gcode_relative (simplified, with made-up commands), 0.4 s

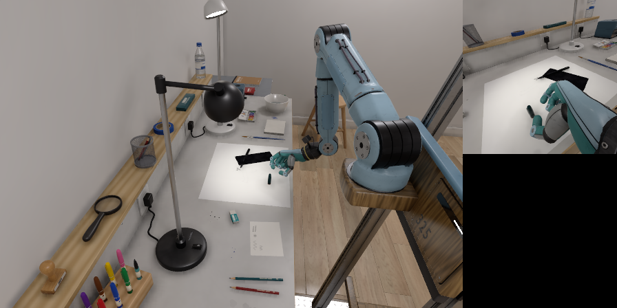R 467 -386 51, 50 48 -72, 69 -72 0, 16, tips 17 25 107, 17 69 107, 6 44 74, -10 40 66, -21 39 59. Camera 490 653 808, 13 -83 -55, -99 -16 0

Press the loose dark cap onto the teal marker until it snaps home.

G91 G1 X11.1 Y7.8 Z-15.1 A0.0 B0.0 C0.0 S16.0
